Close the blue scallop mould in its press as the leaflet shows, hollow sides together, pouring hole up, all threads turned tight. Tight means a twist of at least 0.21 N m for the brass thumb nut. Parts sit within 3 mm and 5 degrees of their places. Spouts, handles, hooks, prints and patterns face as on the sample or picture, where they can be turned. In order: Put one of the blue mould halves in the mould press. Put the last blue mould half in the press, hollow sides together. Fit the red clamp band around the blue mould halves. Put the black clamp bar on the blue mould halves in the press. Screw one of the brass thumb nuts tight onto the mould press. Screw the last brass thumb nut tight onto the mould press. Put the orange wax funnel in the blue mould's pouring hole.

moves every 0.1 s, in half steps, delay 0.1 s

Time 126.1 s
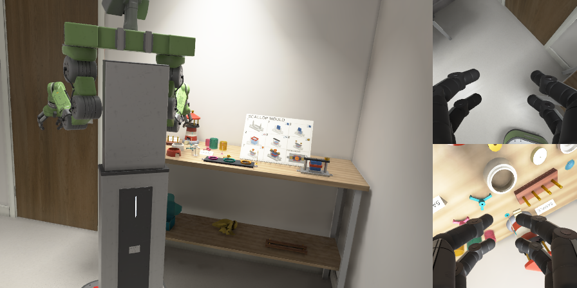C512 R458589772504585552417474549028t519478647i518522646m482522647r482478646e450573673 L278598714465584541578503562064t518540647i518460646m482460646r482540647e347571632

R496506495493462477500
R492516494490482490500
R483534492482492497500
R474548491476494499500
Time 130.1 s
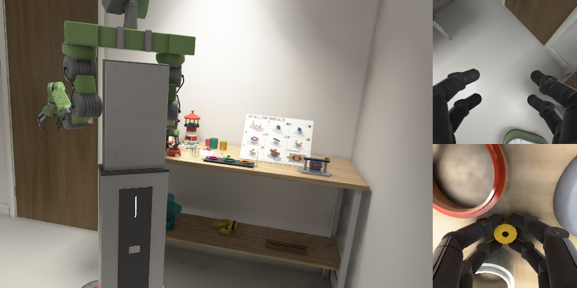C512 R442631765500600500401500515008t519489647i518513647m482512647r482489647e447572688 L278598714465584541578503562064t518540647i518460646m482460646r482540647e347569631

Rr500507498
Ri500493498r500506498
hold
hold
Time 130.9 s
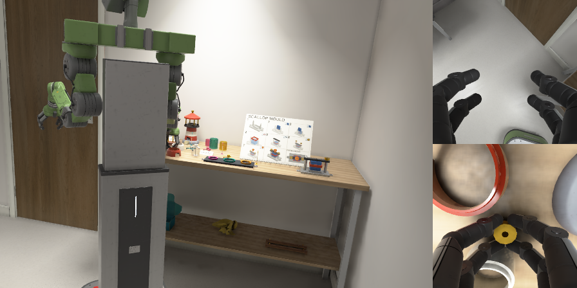C512 R442629765500600500401500515004t519491646i518511646m482509645r482492646e447570688 L278598714465584541578503562064t518540647i518460646m482460646r482540647e347568631

R498418499
R501410498
R511408498500496500500
R526420499500490500500
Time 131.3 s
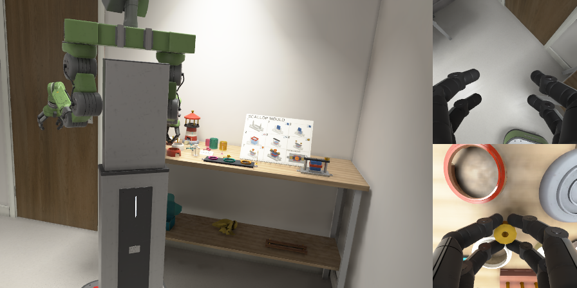C512 R442615765500600501401500515004t519491646i518511646m482508645r482492646e447564688 L278598714465584541578503562064t518540647i518460646m482460646r482540647e347568631

R553444503498480499500
R581468506498472499500
R602488505499464502500
R612496505500460500500
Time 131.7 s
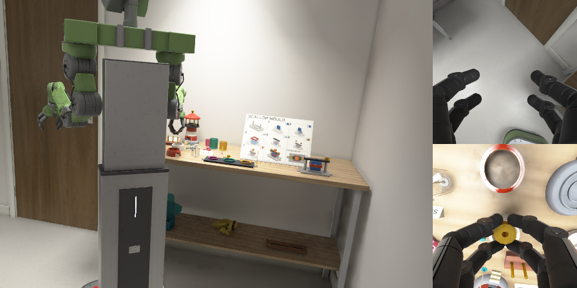C512 R451603766500600500400500502004t519491646i518511646m482508645r482492646e450559691 L278598714465584541578503562064t518540647i518460646m482460646r482540647e347568631

R614498501500458500500
R614496499501458498500
R613496490501458498500
R609496482501458498500
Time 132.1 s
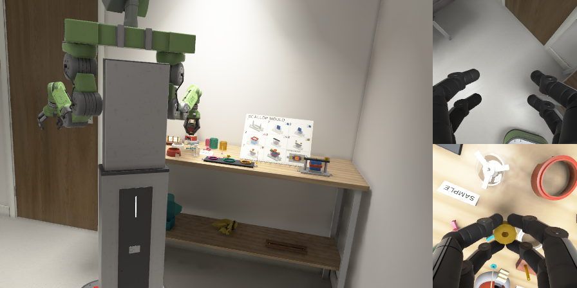C512 R477603767499600500405499470004t519491646i518511646m482508645r482492646e460560695 L278598714465584541578503562064t518540647i518460646m482460646r482540647e347568631

R601498469500460497500
R592498462501464498500
R568500464501472498500e522500487 Le499502502
R542500474501482498500e514496491
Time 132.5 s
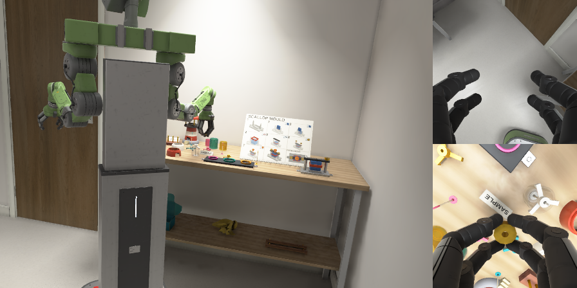C512 R498603761499600500416499446004t519491646i518511646m482508645r482492646e467561694 L278598714465584541578503562064t518540647i518460646m482460646r482540647e347568631

R518498486
hold
hold
hold
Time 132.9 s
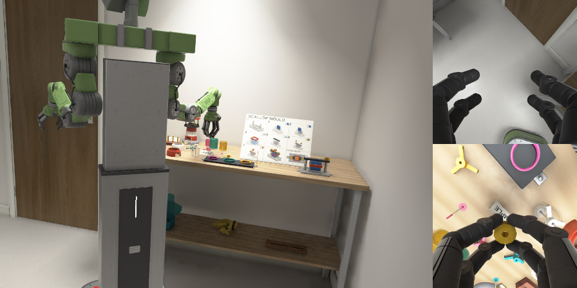C512 R502603759499600500419500441004t519491646i518511646m482508645r482492646e467561693 L278598714465584541578503562064t518540647i518460646m482460646r482540647e347568631

R500498497
R500498497500498500500
B501498497
B505494488
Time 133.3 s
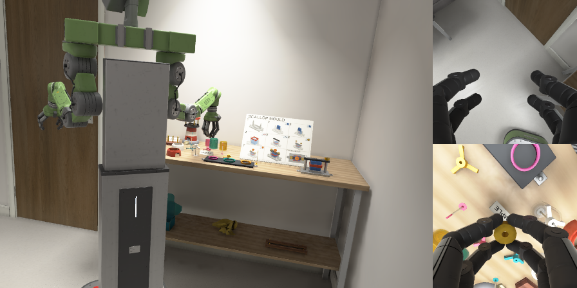C512 R501603759500600500420500441004t519491646i518511646m482508645r482492646e467561693 L278598714465584541578503562064t518540647i518460646m482460646r482540647e347568631

B510487475
B515479461
B520472449
B524466439
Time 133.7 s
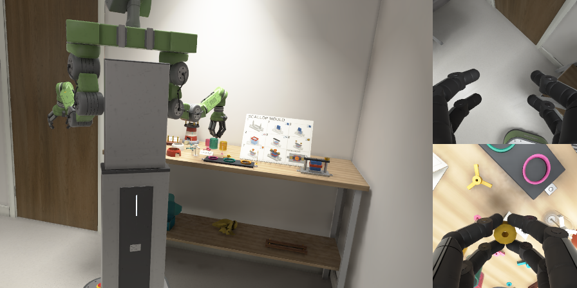C512 R515602757500600501415501447004t519491646i518511646m482508645r482492646e474561694 L289598730469584544583502556064t518540647i518460646m482460646r482540647e351568640

B526461430
B528457424
B529456420
B529456419
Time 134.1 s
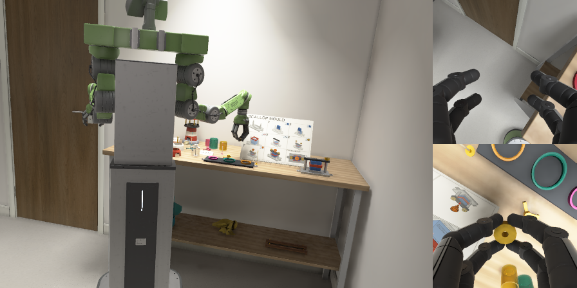C512 R552603751500600500406500465004t519491646i518511646m482508645r482492646e498561697 L325598770478584549593503538064t518540647i518460646m482460646r482540647e366568667

B528457421
R499496494 B528458425
B526462432
B522467440
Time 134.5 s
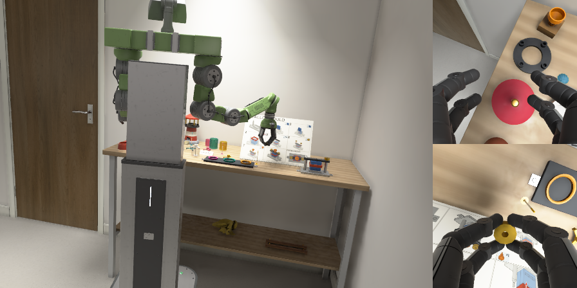C512 R593603732500600500401500489004t519491646i518511646m482508645r482492646e530561692 L378598805490584553599503514064t518540647i518460646m482460646r482540647e396568699

B518474451
B514480462
B510487476
B504494489
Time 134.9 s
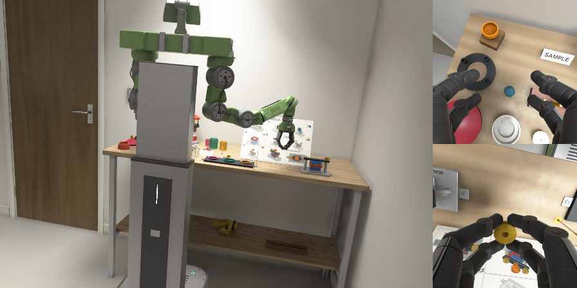C512 R610603720499600500400499500004t519491646i518511646m482508645r482492646e541561688 L404598817495584554600503504064t518540647i518460646m482460646r482540647e408568708

hold
hold
hold
hold
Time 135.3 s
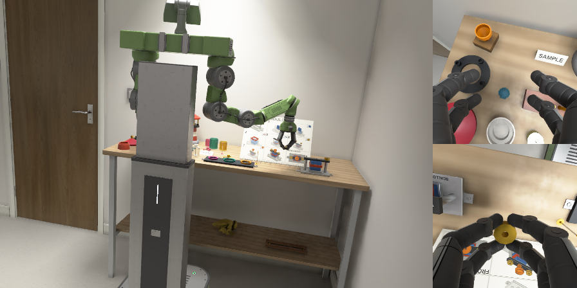C512 R610602719500600500400500501004t519491646i518511646m482508645r482492646e544561687 L405598817496584554600503503064t518540647i518460646m482460646r482540647e411568710

hold
R510500497500498500500
R515498494500494500500
R527496488500488500500
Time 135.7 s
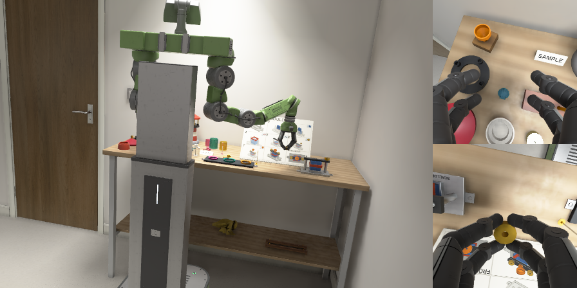C512 R612603719500600500400500500004t519491646i518511646m482508645r482492646e544561687 L406598817496584554600503503064t518540647i518460646m482460646r482540647e411568710

R541496483500484500500
R560496478501478498500
R572496474501474498500
R581496473498470499500
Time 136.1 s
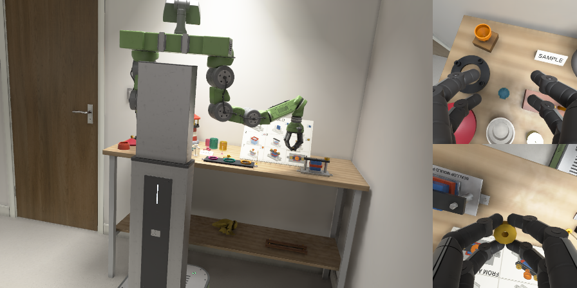C512 R622603715499600501401500487004t519491646i518511646m482508645r482492646e551560688 L405598817496584554600503503064t518540647i518460646m482460646r482540647e411568710

R579494475498470499500
R568494476500474497500
R551494479500480497500
R534496485500486497500
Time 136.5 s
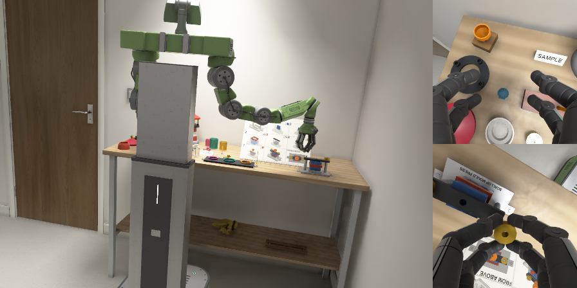C512 R639602710499600500406499467004t519491646i518511646m482508645r482492646e567555688 L406598817496584554600503502064t518540647i518460646m482460646r482540647e411568710

R520496490501492498500
R508496496501496498500
hold
hold
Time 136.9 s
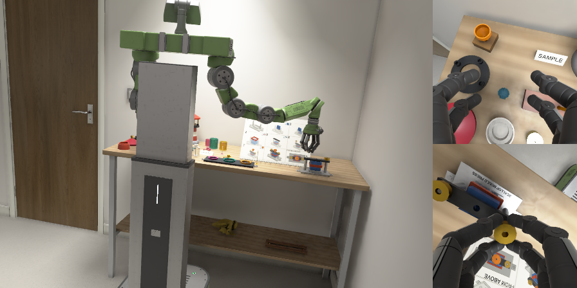C512 R642602709499600500407499463004t519491646i518511646m482508645r482492646e569554688 L406598817496584554600503503064t518540647i518460646m482460646r482540647e411568710

hold
R497498498
hold
hold
R494496498
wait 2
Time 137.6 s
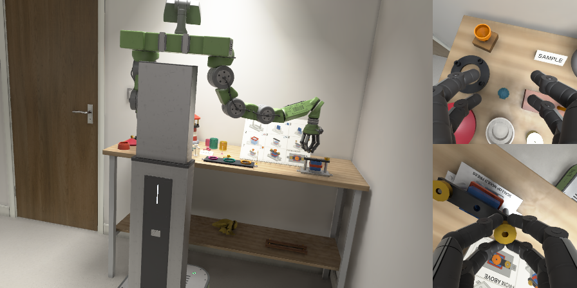C512 R641602709500600500407500463004t519491646i518511646m482508645r482492646e569554688 L406598817496584554600503503064t518540647i518460646m482460646r482540647e411568710

hold
R497502500
R496508502
R495516506
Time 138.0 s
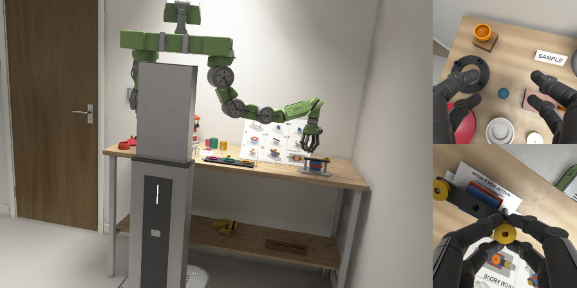C512 R641603710500600500407500463004t519491646i518511646m482508645r482492646e569555688 L406598817496584554600503503064t518540647i518460646m482460646r482540647e411568710

R494520508
R495520506
R495518504
R496516502501500498500
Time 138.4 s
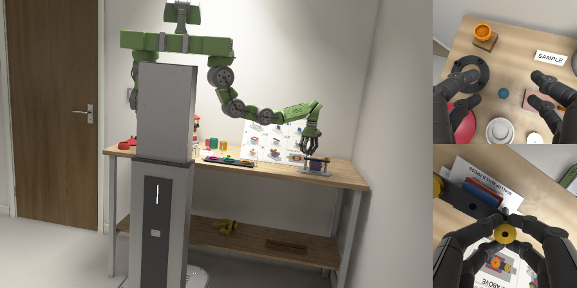C512 R641608711500600500407500463004t519491646i518511646m482508645r482492646e568557689 L406598817496584554600503503064t518540647i518460646m482460646r482540647e411568710

R496512499
R497508498
hold
R498500499
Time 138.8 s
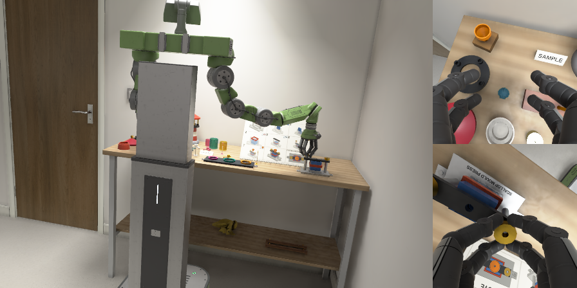C512 R641610711500600500407500463004t519491645i518511646m482508645r482492645e567558688 L406598817496584554600503503064t518540647i518460646m482460646r482540647e411568710

hold
hold
R498500499500544500500t499505498i500492496m500493497r500507497
R498500499500586500500t499509496i500486494m500487494r500512494
R498498499500608500500t499511495i500485493m500485493r500514493
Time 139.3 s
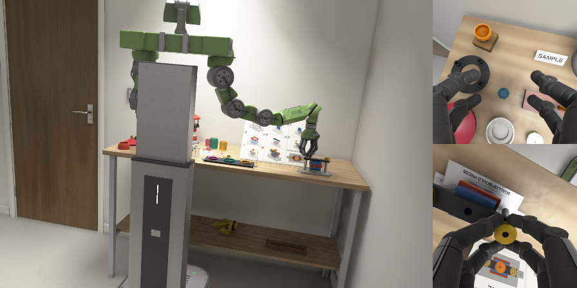C512 R640610711500600500400500491003t519491645i518510645m482508645r482493645e567557688 L406598817496584554600503503064t518540647i518460646m482460646r482540647e411568710

R498498499500610500500i500485493
R498498499500612500500
R497498500500612500500i500486494m500487494r500512494e498490499
R497498498500610500500t499509496i500487494m500488494
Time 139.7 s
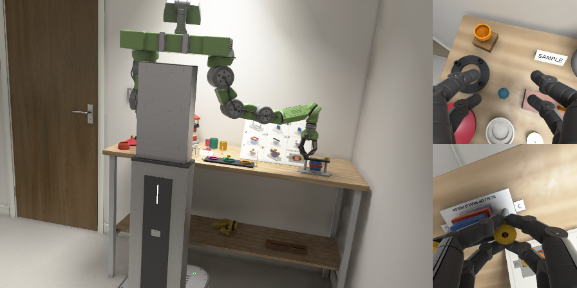C512 R641610711500600500423500563001t519492645i518510645m482507645r482494645e567554688 L406598817496584554600503503064t518540647i518460646m482460646r482540647e411568710

R498498499500610500500
R498498499500610500500t499508497i500488495m500489495r500511495
R496496499501610498500
R496498499501610498500i500489495r500510495
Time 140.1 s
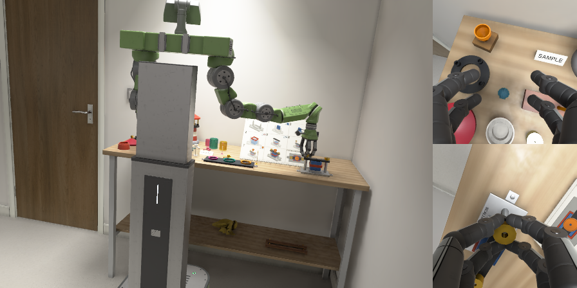C512 R641610711500600499479500598001t519492645i518509645m482506645r482493645e567552688 L406598817496584554600503503064t518540647i518460646m482460646r482540647e411568710

R497498500500612500500t499507497i500490496m500490496r500509496
R496498499500612500500t499506497i500491496m500492496r500508496
R496498499500610500500i500492497m500493497r500507497e502488501 L496500499
R497498500501610498500t499505498i500493497
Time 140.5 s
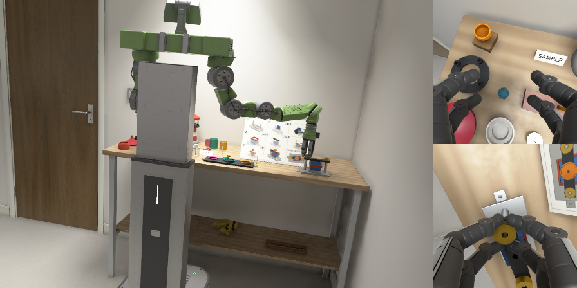C512 R640610711500600499562501578002t519492646i518510645m482507645r482493645e567548688 L406598817496584554600503503064t518540647i518460646m482460646r482540647e411568710

R497498500500610500500m500493497r500507497e502494501
R496498499500610500500
R497498500500610500500e500498500 Le500498500
R497498500501612498500e500504500
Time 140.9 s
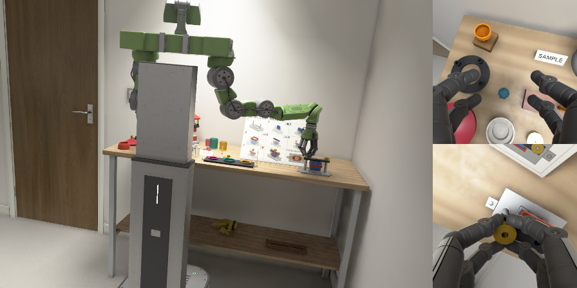C512 R640610711499600500598501522002t519492646i518510645m482507645r482493645e567546688 L405598817496584554600503503064t518540647i518460646m482460646r482540647e411568710

R497498500501610498500
R497498500501610498500i500493497m500493497r500506497e500504500 Le500498500
R498498499500610500500
R498498499500610500500m500494497
